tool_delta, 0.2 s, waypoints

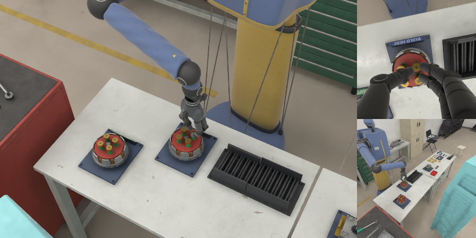R 14 1610 1204, 1 100 0, 72 0 -69, 11, tips 0 -18 176, 15 16 178, -15 16 178. Base. Camera 1749, -2 79 62, 100 3 0

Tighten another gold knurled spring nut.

R494501498500500453503t500499500i500501500m500501500 B500500500
